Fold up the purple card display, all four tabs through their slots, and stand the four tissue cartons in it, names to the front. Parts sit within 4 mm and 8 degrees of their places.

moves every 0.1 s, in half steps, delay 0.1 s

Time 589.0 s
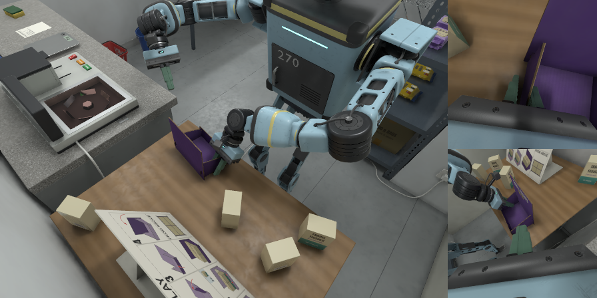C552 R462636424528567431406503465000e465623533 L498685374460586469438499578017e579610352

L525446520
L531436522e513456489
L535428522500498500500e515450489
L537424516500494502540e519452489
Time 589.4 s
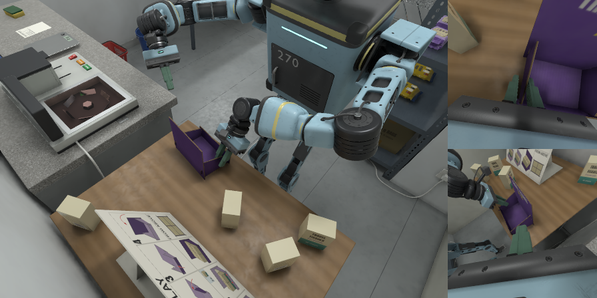C552 R462636424528567431406503465000e465623533 L503676379460586469438499578017e582604350

L541434486498484504540
L543452455496474504540
L540472432494466504540
L535484422494464506540
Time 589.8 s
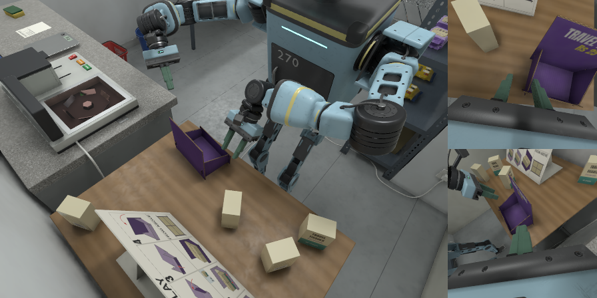C552 R462636424528567431406503465000e465623533 L512661376462585463429499571047e588596346

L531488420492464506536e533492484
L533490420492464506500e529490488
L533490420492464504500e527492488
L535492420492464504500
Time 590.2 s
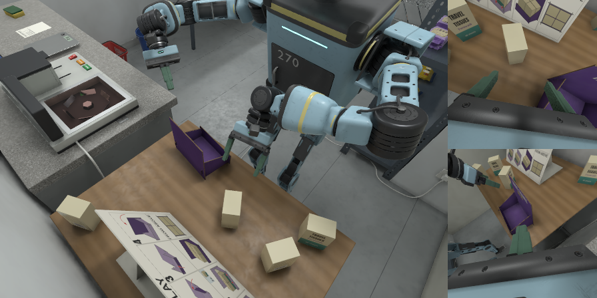C552 R462636424528567431406503465000e465623533 L519658359470581450413498549097e595594342

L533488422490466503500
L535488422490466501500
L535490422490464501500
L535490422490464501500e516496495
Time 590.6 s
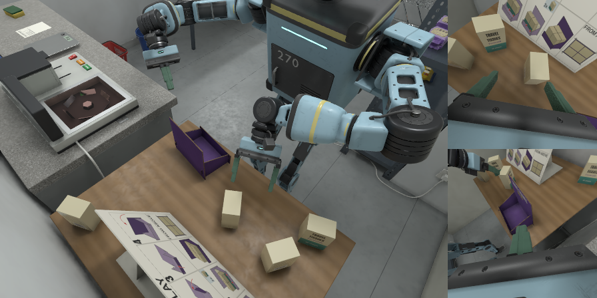C552 R462636424528567431406503465000e465623533 L527656342483577438403499525097e601594340

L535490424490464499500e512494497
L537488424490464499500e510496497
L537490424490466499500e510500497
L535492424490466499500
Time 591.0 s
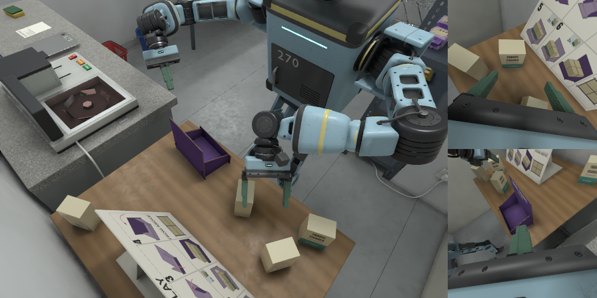C552 R462636424528567431406503465000e465623533 L535654325501572431400499498097e604594339

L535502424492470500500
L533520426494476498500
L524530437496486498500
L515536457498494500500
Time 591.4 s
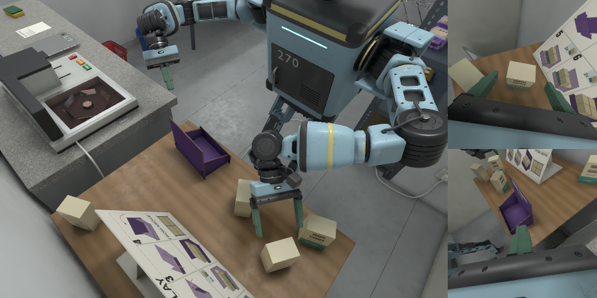C552 R462636424528567431406503465000e465623533 L542654308517568429403499476097e606596338

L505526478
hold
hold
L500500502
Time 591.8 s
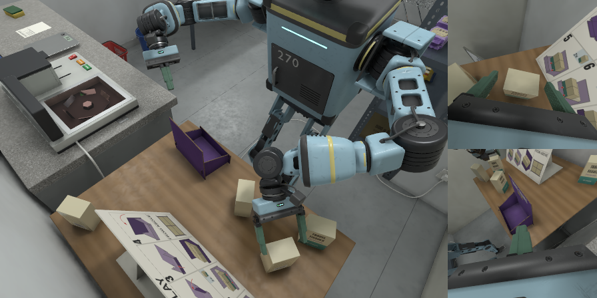C552 R462636424528567431406503465000e465623533 L544660302519567429404499473097e606599338

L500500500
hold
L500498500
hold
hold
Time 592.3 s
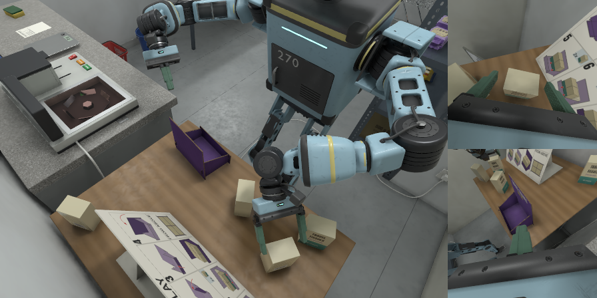C552 R462636424528567431406503465000e465623533 L544659302519567429404499473097e606599338

hold
L498516494
L495530486
L497532482
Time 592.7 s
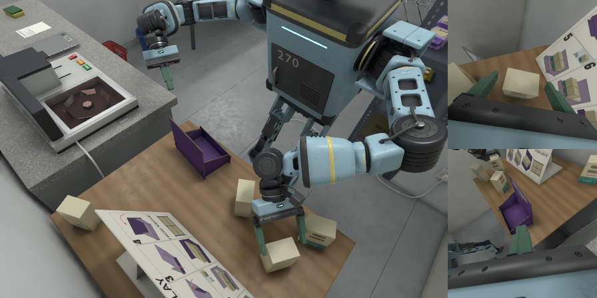C552 R462636424528567431406503465000e465623533 L544662301519568429404499473097e606599338

L501524482500502500500
L503514488
hold
hold
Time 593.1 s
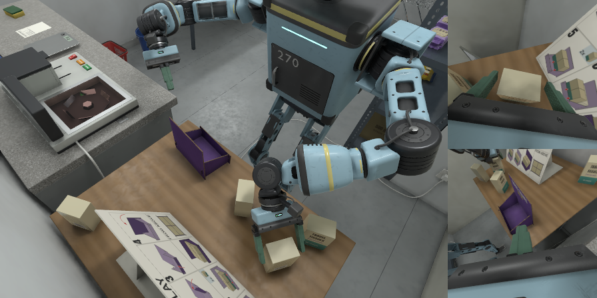C552 R462636424528567431406503465000e465623533 L544666298519568429404499474097e605602338

hold
hold
L502502500500500500475
hold
L500502500
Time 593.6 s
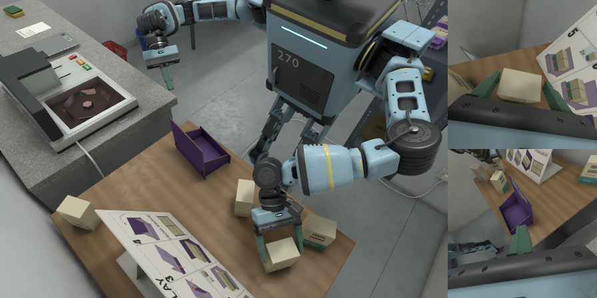C552 R462636424528567431406503465000e465623533 L544666298519568429404499474082e605602338

hold
hold
L500496500
L500474500e502480500
L500446500
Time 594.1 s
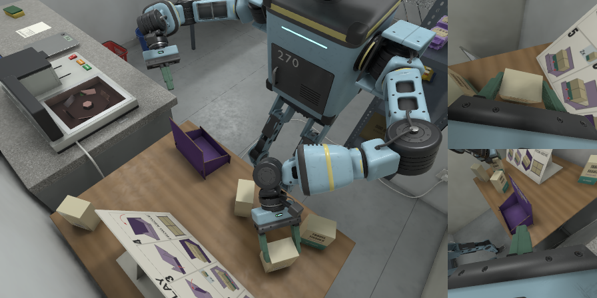C552 R462636424528567431406503465000e465623533 L544666298519568429403499474074e605602338

L498420502500502500500
L496412508500504500500
L487404519500510500500
L480406531500516500500
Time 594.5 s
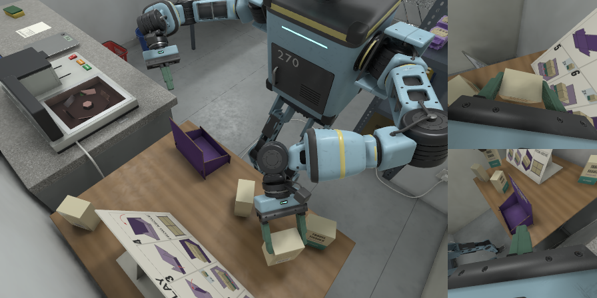C552 R462636424528567431406503465000e465623533 L543648300517567428403499476074e608594338

L469410546500522500500e508450506
L460420560500528500500e497452510
L449438573498532500500e489462511
L445454585500534500500e481472513
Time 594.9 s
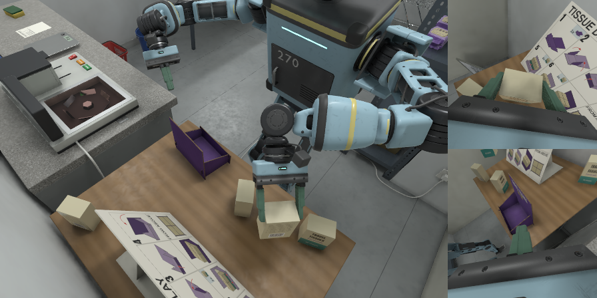C552 R462636424528567431406503465000e465623533 L536630311503567426400499495074e609584339

L440472593500536500500e473478514
L438480594500536500500
L438492596500534500500
L438494598500534500500
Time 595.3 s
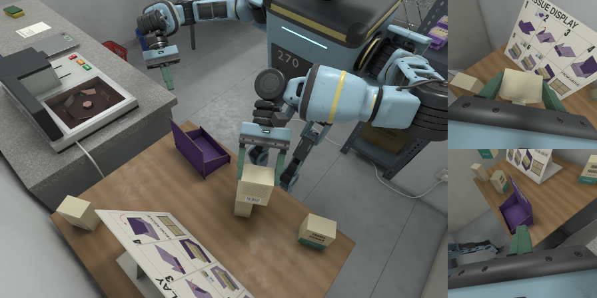C552 R462636424528567431406503465000e465623533 L523624331483567428402499521074e604579342

L440500599500534500500e455494521
L440502599500534500500e454488525
L440504599500536500500
L438508598500536500500
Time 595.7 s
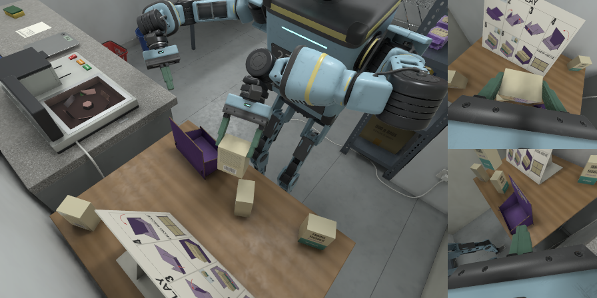C552 R462636424528567431406503465000e465623533 L510624353465567434411499546074e594577347

L440516599500536500500
L440524599500536502500
L444540591502536502500e454518527
L451554577502532500500
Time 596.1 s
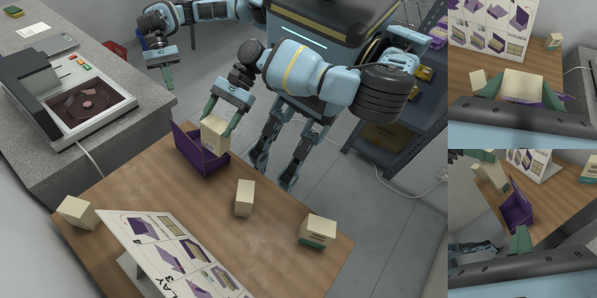C552 R462636424528567431406503465000e465623533 L497628374449566445427499568074e583579353

L461556544500522500500
L469552514500512500500
L482530501500506500500
hold
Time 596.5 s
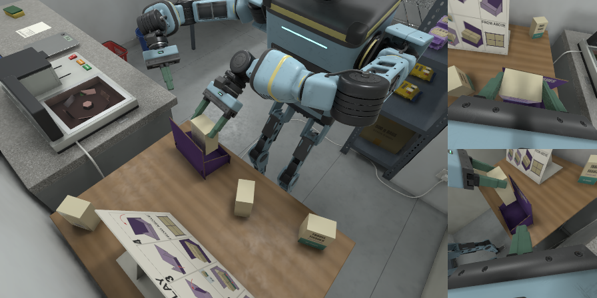C552 R462636424528567431406503465000e465623533 L488639382442567453437499578074e576585357

hold
hold
L498516500
L496532500
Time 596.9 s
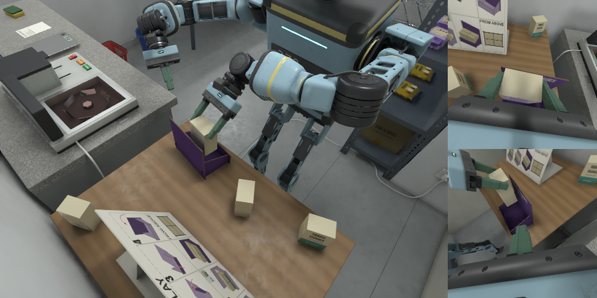C552 R462636424528567431406503465000e465623533 L488640382441566454437499578074e575586357

L494540500
L494538500
L496540500e492518504
L496542500
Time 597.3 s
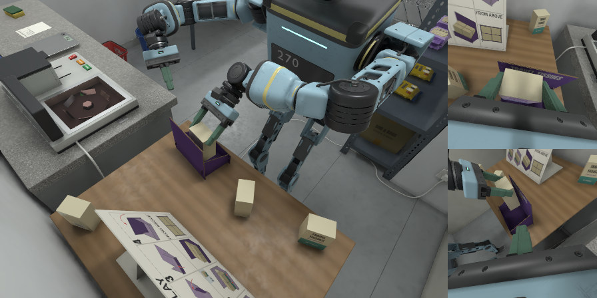C552 R462636424528567431406503465000e465623533 L487648382442567454437499578074e574591357

L496544498
L496546496
L496548492
L497544490
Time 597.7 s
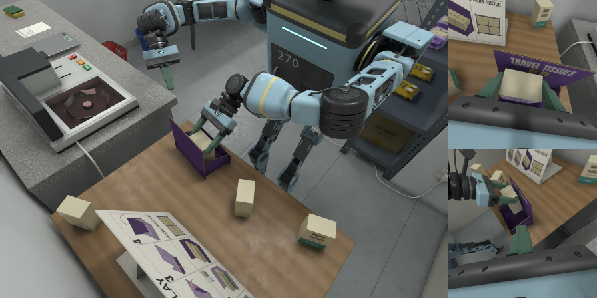C552 R462636424528567431406503465000e465623533 L486658381442567454437499578074e572596358

L499538490
L499530490
L498516494e500504500
Le500496502
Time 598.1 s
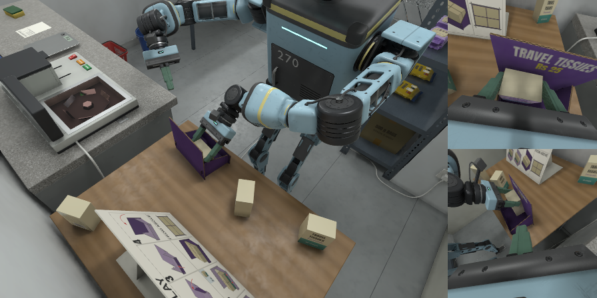C552 R462636424528567431406503465000e465623533 L485665379441566454437499578074e572602358

L502504500500500500500
hold
hold
L500500500500500500500
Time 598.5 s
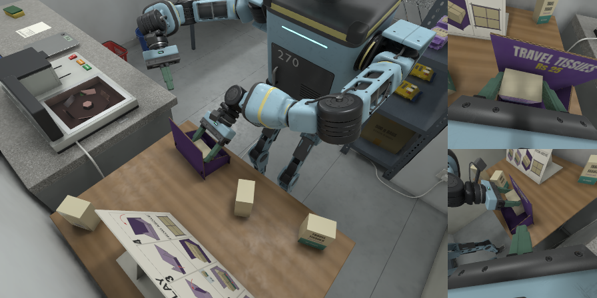C552 R462636424528567431406503465000e465623533 L485665379441566454437499578074e572601358

hold
hold
hold
L500500500500500500513
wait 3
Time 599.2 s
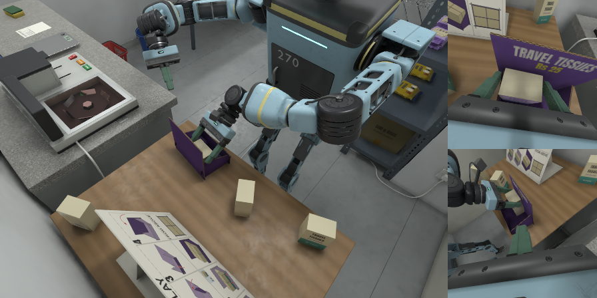C552 R462636424528567431406503465000e465623533 L485665379441566454437499578087e572602358

hold
L510488507
L521472515
L536454526
L546444537
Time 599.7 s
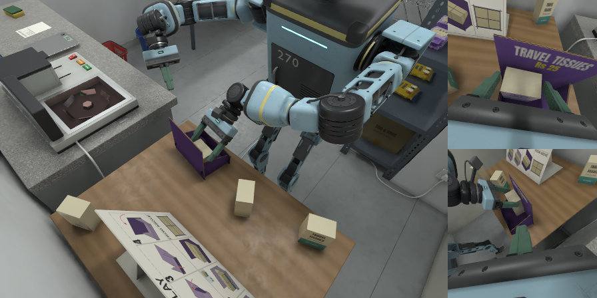C552 R462636424528567431406503465000e465623533 L488662381441566454437499578087e573600357

L546448535e508462496
L538458528e506466500
L523474517
hold
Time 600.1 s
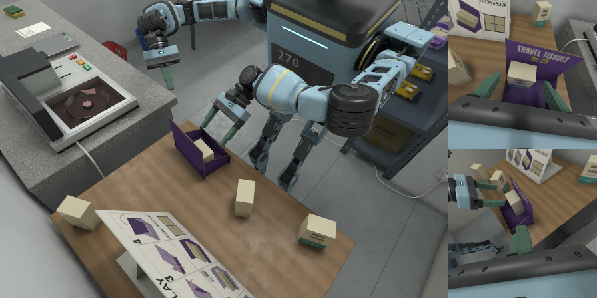C552 R462636424528567431406503465000e465623533 L497652388441566454438499578087e575592356

hold
hold
L500500502
hold
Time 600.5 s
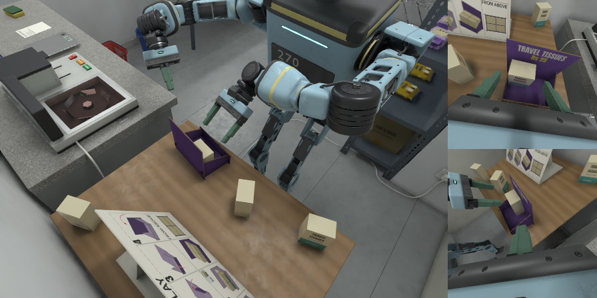C552 R462636424528567431406503465000e465623533 L498651389441566454437499578087e575592356

hold
L500500502
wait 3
B500499502
B500497509
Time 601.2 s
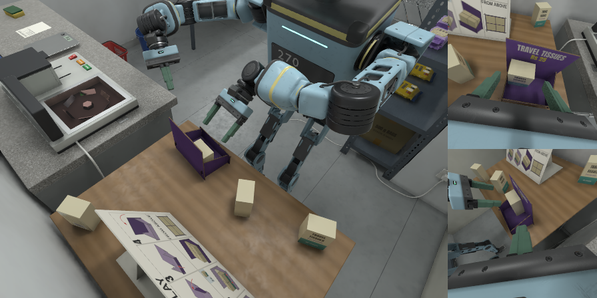C552 R462636424528567431406503465000e465623533 L498650389441566454437499578087e575592356

B499494519
B498490531
B498486542
B498482553
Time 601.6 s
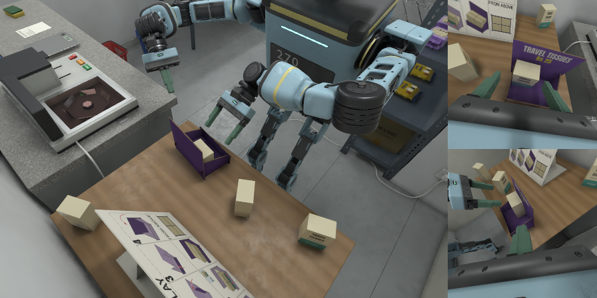C552 R463636419532567433408503460000e461623528 L501650386443566451433499575087e579592358

B498479561
B498477567
B499476572
B499475576
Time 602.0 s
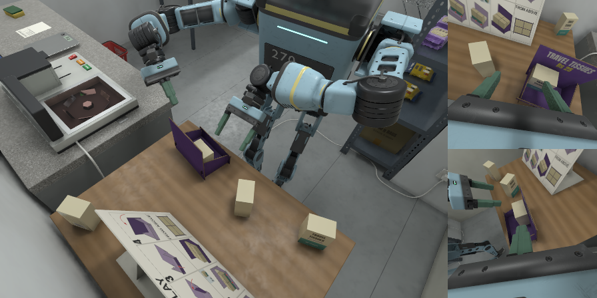C552 R468636404543567439417503445000e446623511 L512650378453566441421499562087e594592364

B498474578
B498474578
B498475575
B498477572
